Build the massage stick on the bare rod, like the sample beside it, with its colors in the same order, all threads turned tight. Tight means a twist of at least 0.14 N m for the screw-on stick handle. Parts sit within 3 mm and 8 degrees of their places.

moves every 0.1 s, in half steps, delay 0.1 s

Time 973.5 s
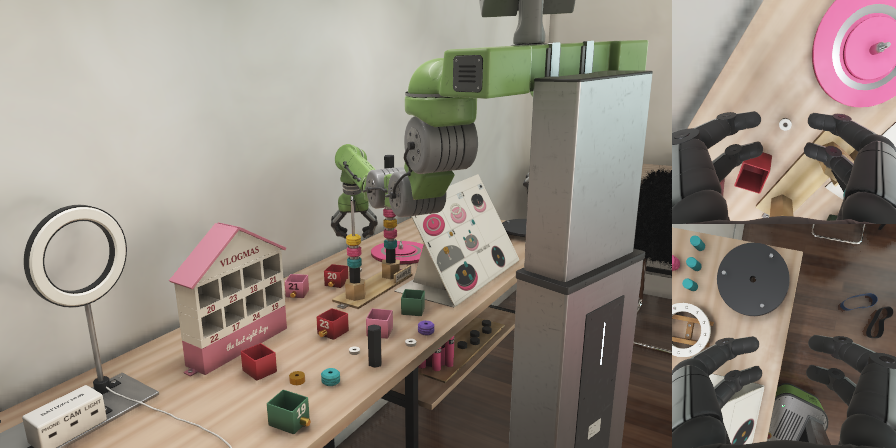C517 R665620706516593534590500457049t518468632i518533632m482532631r482467632e637601621 L510646683501599516600500497046t518531631i518469631m482470630r482530631e532590598

L503546494
L502530496502500500500
L500514498
L500504496
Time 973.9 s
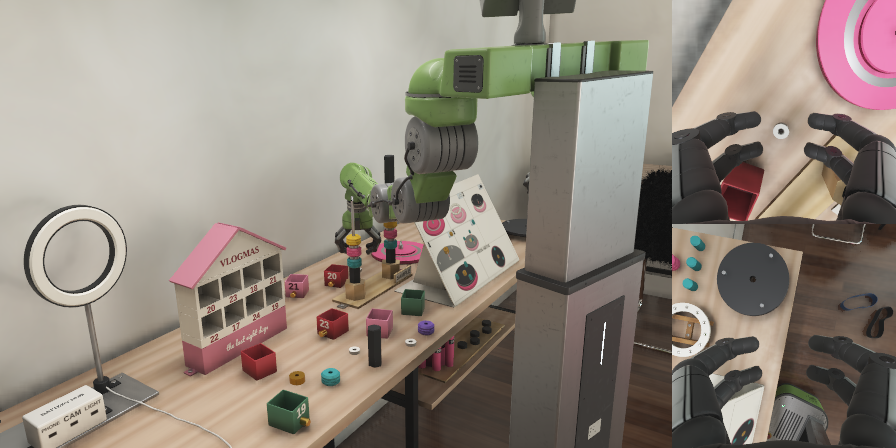C517 R665620706516593534590500457049t518468632i518533632m482532631r482467632e637601621 L511655682500599517600500498046t518531631i518469631m482470630r482530631e532593596

hold
hold
L497512494t500496500i500503500m500502500r500497500
L495528494t500495500i500505500m500505500r500495500
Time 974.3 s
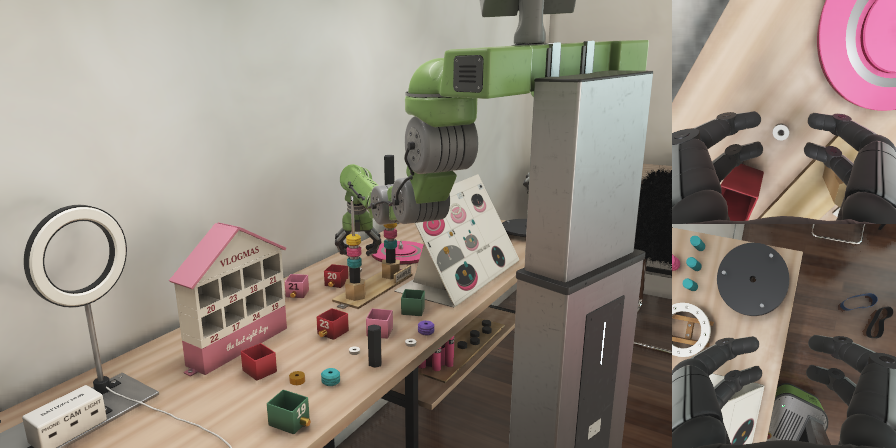C517 R665620706516593534590500457049t518468632i518533632m482532631r482467632e637601621 L511655682500598518600500498046t518531631i518469631m482470630r482530631e532593596

L495540494i500505500
L498544496i500502499m500502499r500498499
L500536496i500501500m500501500r500499500
L500526496t500501500i500502500m500502500r500498500
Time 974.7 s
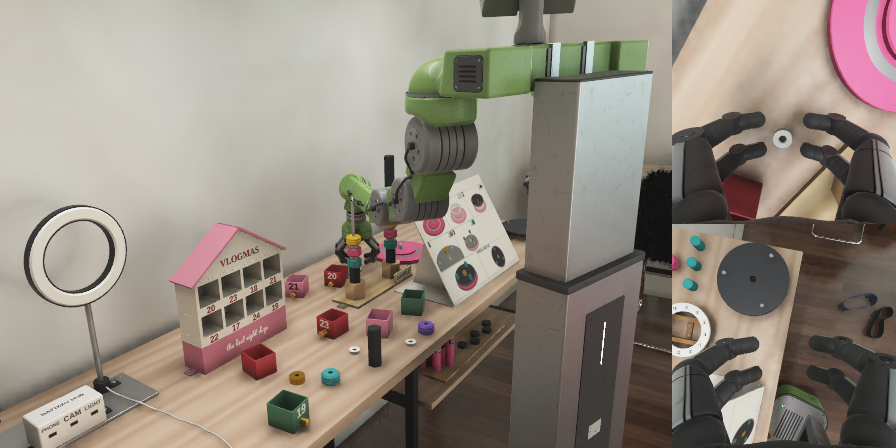C517 R665620706516593534590500457049t518468632i518533632m482532631r482467632e637601621 L511664681501599517600500498036t518526631i518474630m482474630r482526630e532595596

L500518496t500499499i500506499m500505499r500494499
L500510498t500500499i500501500m500501500r500499500
L500504498t500499500i500499500m500499501r500502500
Lt500500501
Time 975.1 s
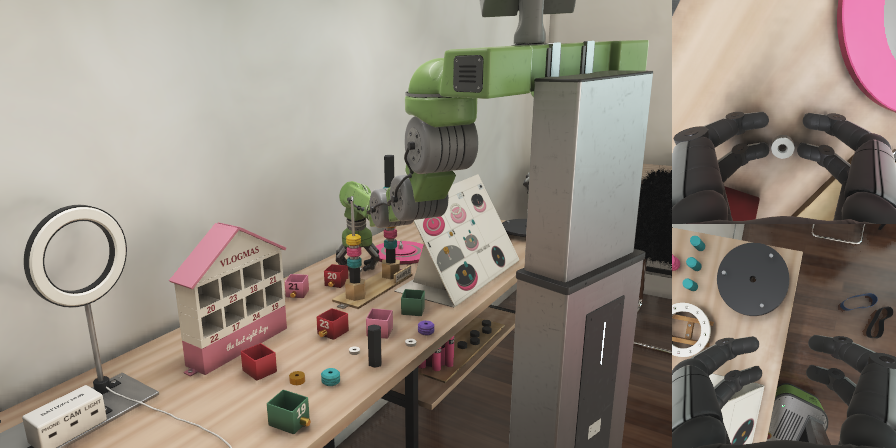C517 R665620706516593534590500457049t518468632i518533632m482532631r482467632e637601621 L511668681501598517600500498033t518526630i518477630m482477629r482523630e532595597

Lr500504502
Lm500497502
Lt500496500i500502501m500501502r500499502
Lt500494500i500504501m500504501r500496501
Li500505501
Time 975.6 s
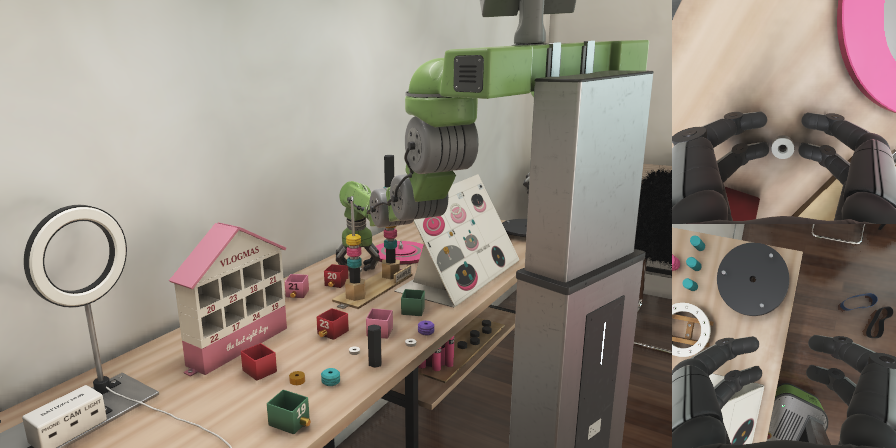C517 R665620706516593534590500457049t518468632i518533632m482532631r482467632e637601621 L510668681500598517600500498030t518522631i518477631m482477630r482523630e532595597

Lt500497500i500505500m500505500r500495500
Lt500498500i500504499r500496500
Lt500498500
Lt500501499i500502498m500502499r500498499
Lt500500498i500505498m500505498r500495498
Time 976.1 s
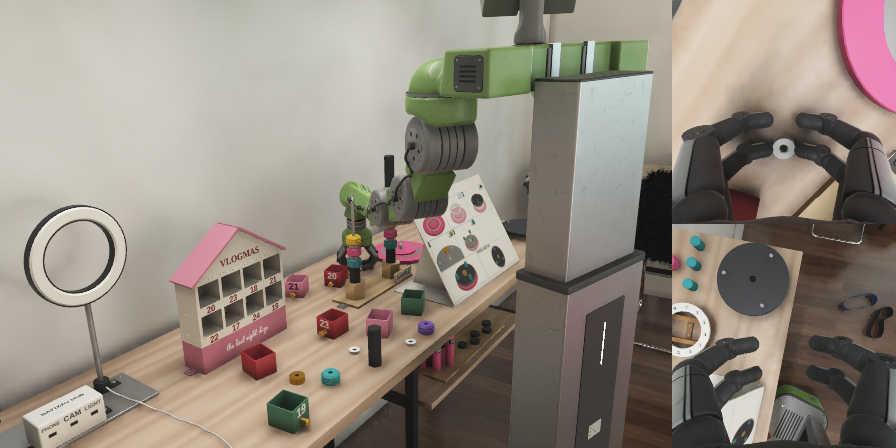C517 R665620706516593534590500457049t518468632i518533632m482532631r482467632e637601621 L510668681500598517600500498021t518518631i518482630m482481630r482520630e532595597

Lt500498498i500507497m500508497r500492497
hold
L500498496m500507497
L500490496
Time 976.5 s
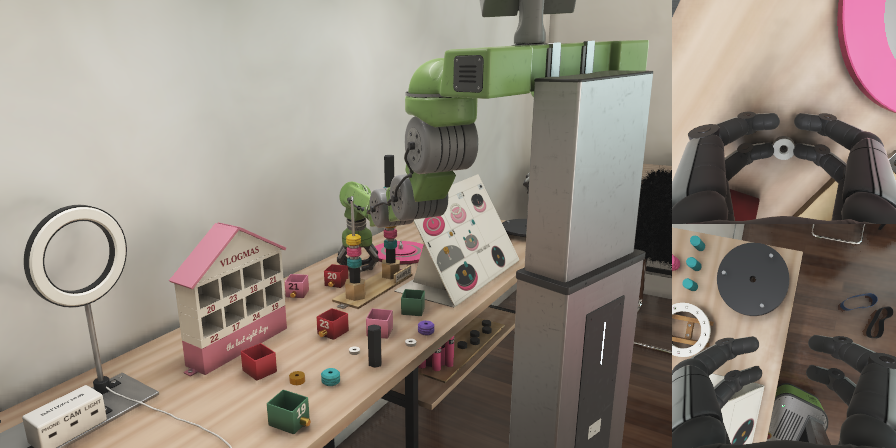C517 R665620706516593534590500457049t518468632i518533632m482532631r482467632e637601621 L511668681501599517600500498013t518517629i518488627m482482629r482518630e532595597

L500480498
L500464498t500501502i500494503m500501501r500499501
L498452498
L494428501500498500500i500495503m500501502
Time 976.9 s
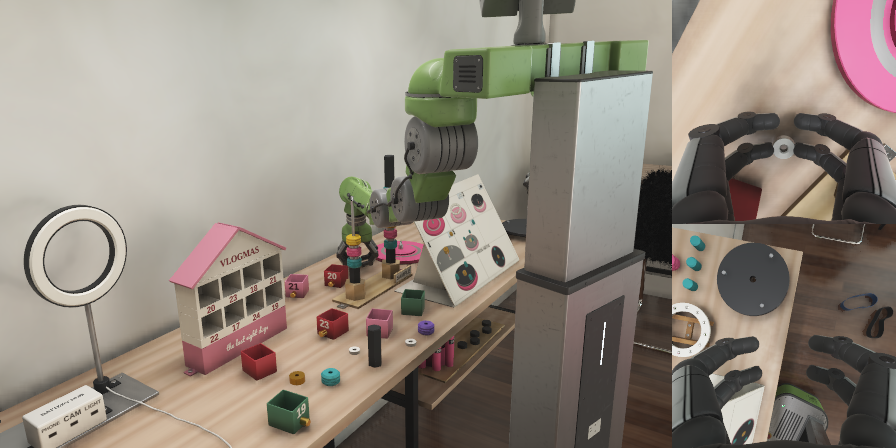C517 R665620706516593534590500457049t518468632i518533632m482532631r482467632e637601621 L510662681501598518600500498017t518518630i518485629m482481631r482519631e532595596

L489406505498494500500
L485390506498490500500m500502500r500497500
L479380506498486502500m500503499r500497499
L473376507498484502500m500503498
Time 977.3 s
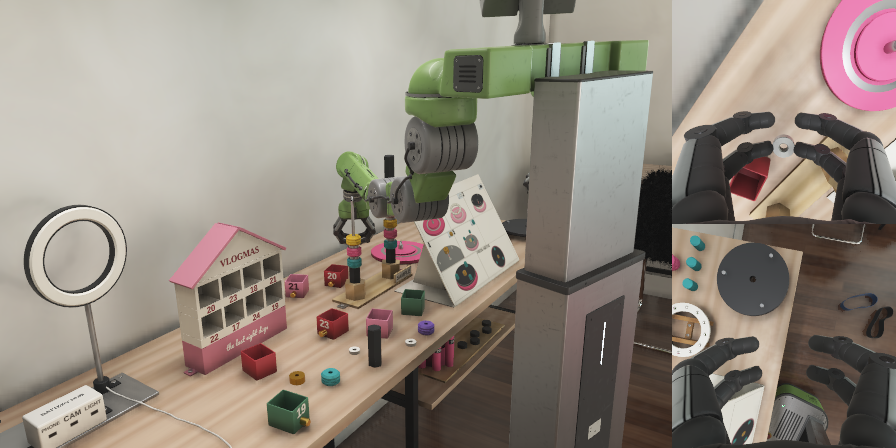C517 R665620706516593534590500457049t518468632i518533632m482532631r482467632e637601621 L508643683499599517600500503019t518518631i518483631m482481632r482519632e531589597

L468374503500484502500r500497499
L464376498502482502500r500497499
L460378488502480502500m500503498
L459382474504478502500m500504498r500496498
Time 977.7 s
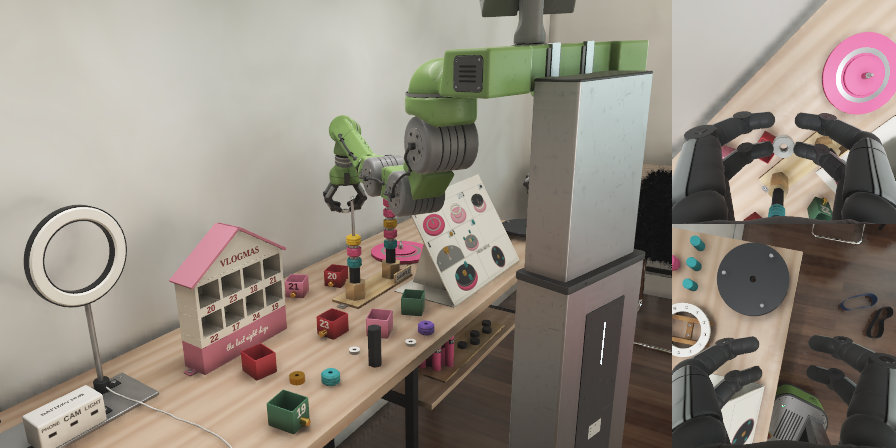C517 R665620706516593534590500457049t518468632i518533632m482532631r482467632e637601621 L501616683495598518599502516019t518518631i518483631m482481631r482519632e528576601

L456388463506478503500
L452394451510476503500m500504498
L450398445512474503500r500496498
L452402445513470505500
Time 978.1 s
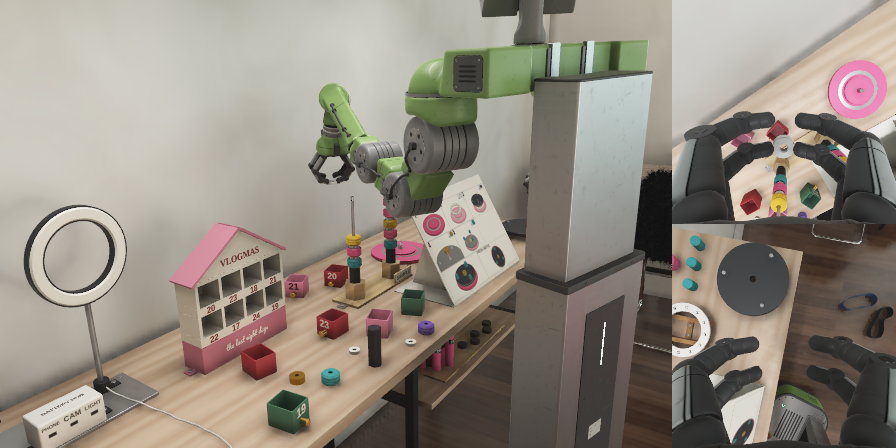C517 R665620706516593534590500457049t518468632i518533632m482532631r482467632e637601621 L491593676490597523594502533019t518518631i518483631m482482631r482519631e524567598

L454408451513468505500r500495498
L462422462513470505500
L469438475510476503500m500505498
L478456484506482503500r500495497
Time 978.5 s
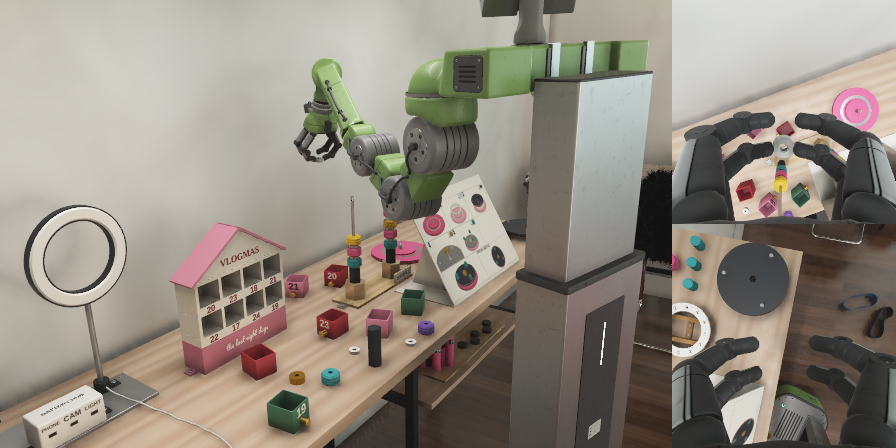C517 R665620706516593534590500457049t518468632i518533632m482532631r482467632e637601621 L481573667481593530584500554019t518518631i518483631m482482631r482518631e521560592

L487470489502488502500
L495484494502494500500
L498494496
Lr500495498
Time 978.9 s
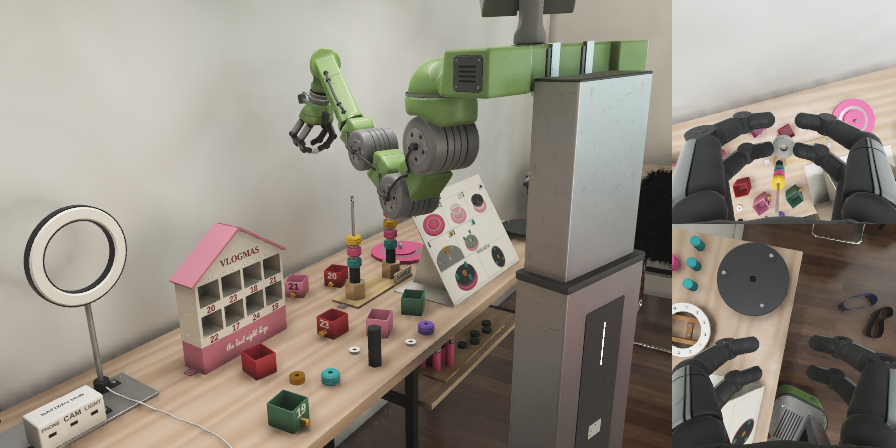C517 R665620706516593534590500457049t518468632i518533632m482532631r482467632e637601621 L479569666478593531581499559019t518518631i518483631m482482631r482518630e520558592

hold
Lm500506497
B499497504
B498490511
B497482518
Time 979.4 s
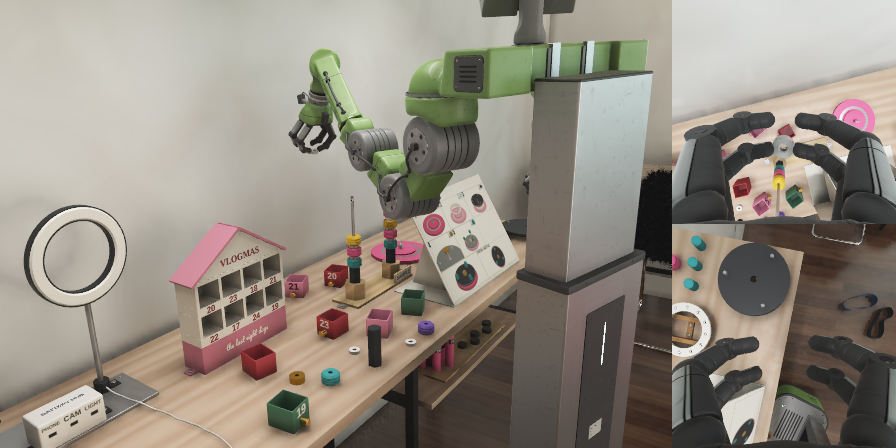C517 R664620707516593534591500458049t518468632i518533632m482532631r482467632e637601621 L479569665478593530580499560019t518518631i518483631m482482631r482518630e520558592

B496474525
B495467532
B494460539
Lr500494498 B494455545
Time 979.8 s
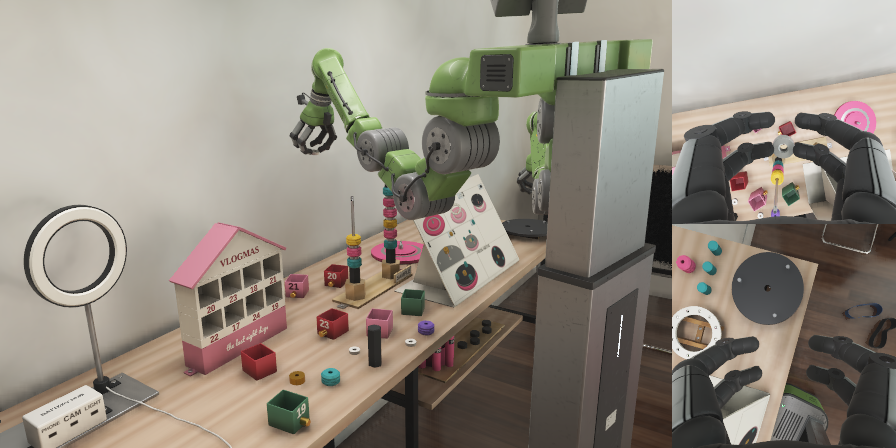C517 R662620717513593535594500465049t518468632i518533632m482532631r482467632e641601628 L480569660476593529575499566019t518518631i518483631m482482631r482518630e527558591

B493450550
Lm500507497 B493446555
Lm500507498r500494498 B493443558
B493440561
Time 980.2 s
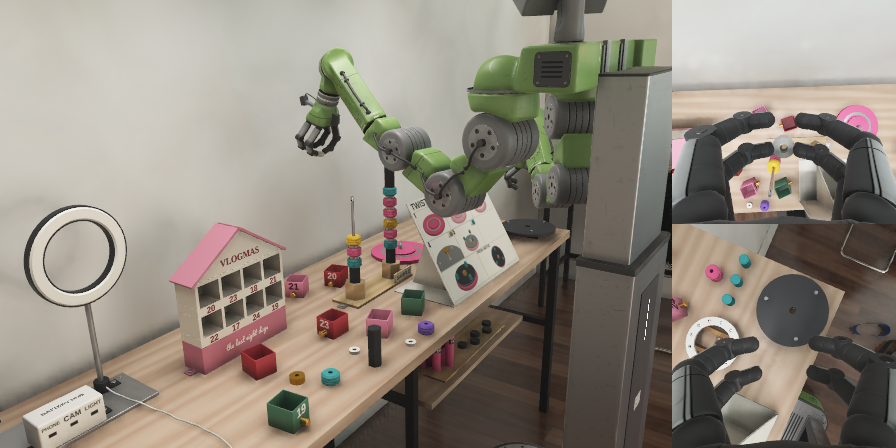C517 R654620736508593537598500480049t518468632i518533632m482532631r482467632e647601644 L483569652472593525564499577019t518518631i518483631m482482630r482518631e539558590

B492438562
B492437563
Lm500506497 B492437563
B492437563
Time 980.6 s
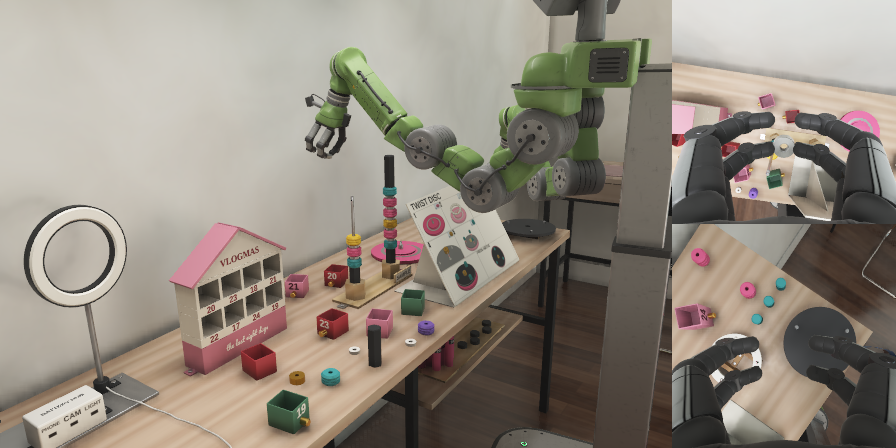C517 R641620757501593538600500498049t518468632i518533632m482532631r482467632e650601665 L489569643468593519549499587019t518518631i518483631m482482631r482518631e554558592

Lr500493497 B493440560
B493443557
B493446554
B493451550
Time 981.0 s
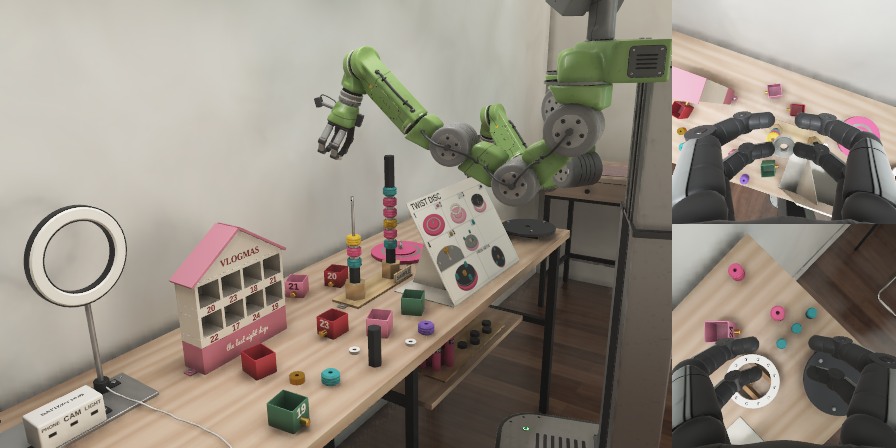C517 R625620774494593537599500516049t518468632i518533632m482532631r482467632e650601686 L495569635465593513533499594019t518518631i518483631m482483631r482518631e569558597

Lm500506497 B494457544
B495463537
B495469531
Lr500492496 B496476524
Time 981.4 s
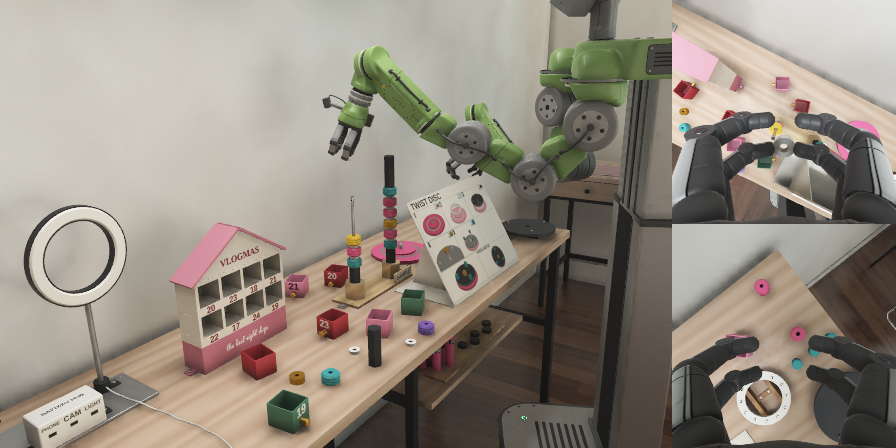C517 R612620784489593536596500528049t518468632i518533632m482532631r482467632e648601701 L500569630463593508521499598019t518518631i518483631m482483631r482518631e579558602

B497483517
B499490510
hold
hold
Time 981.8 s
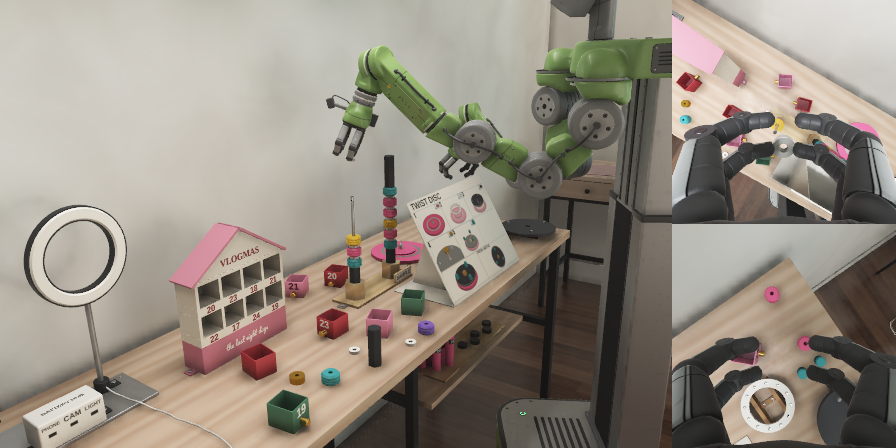C517 R607620788488593535595500533049t518468632i518533632m482532631r482467632e646601707 L502569629463593507516499599019t518518631i518483631m482482631r482518631e583558604

hold
hold
hold
hold
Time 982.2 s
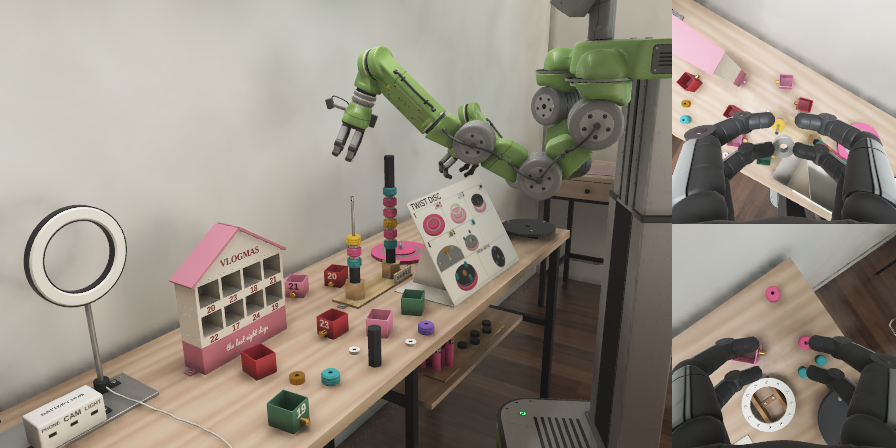C517 R606620787488593536595500533049t518468632i518533632m482532631r482467632e646601707 L502569628463593507516499599019t518518631i518483631m482482631r482518631e583558604

Lm500506496
hold
hold
Lm500506497
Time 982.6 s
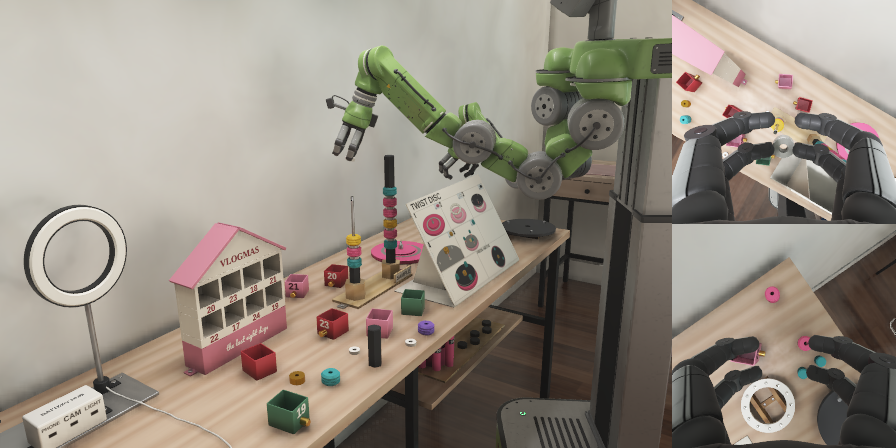C517 R607620787488593536595500533049t518468632i518533632m482532631r482467632e646601707 L502569628463593507516499599019t518518631i518483631m482482630r482518630e583558604

hold
hold
L516516492498500493500
Re499502502 L531536484497500485500e519496489
L545556475497498478500m500507498
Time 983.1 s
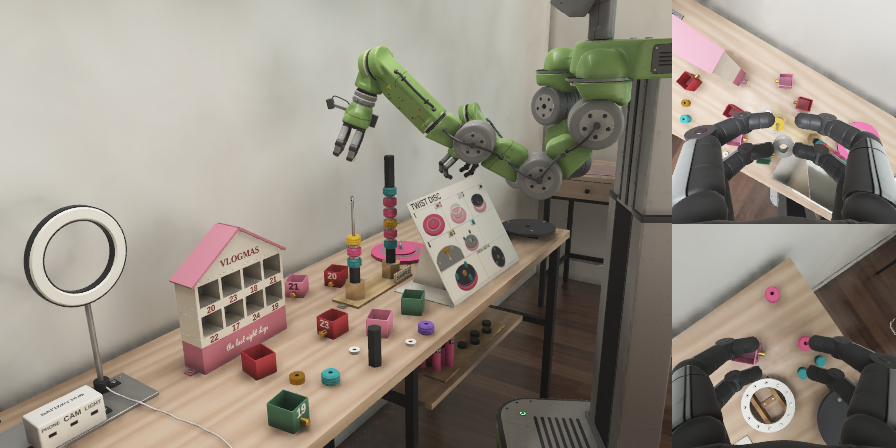C517 R607620787488593536595500533049t518468632i518533632m482532631r482467632e646601707 L503571628465593506516500599019t518518631i518483631m482482630r482518630e584558604

L552564470497498475500
Re499502502 L544564474496500479500e527510485
L531556481497500488500
L515540491
